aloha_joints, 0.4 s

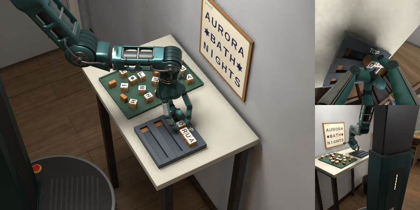R joints 7 22 67 10 -96 58, 518 -95 47, 20 -42 -88, 38 -80 47, 32, tips 0 30 106, 20 11 158, -18 10 157. Torso joints 791. Base. Camera 391 -1190 1357, 4 67 -74, 100 -8 -2
[0.128, 0.385, 1.173, 0.180, -1.671, 1.009, 0.22, 0.000, 0.030, 0.106, 0.020, 0.011, 0.158, -0.018, 0.010, 0.157, 0.791, 0.000, 0.000, 0.000]

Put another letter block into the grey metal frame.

[0.135, 0.393, 1.132, 0.179, -1.639, 0.996, 0.12, 0.000, 0.030, 0.106, 0.008, 0.004, 0.153, -0.006, 0.004, 0.152, 0.791, 0.000, 0.000, 0.000]
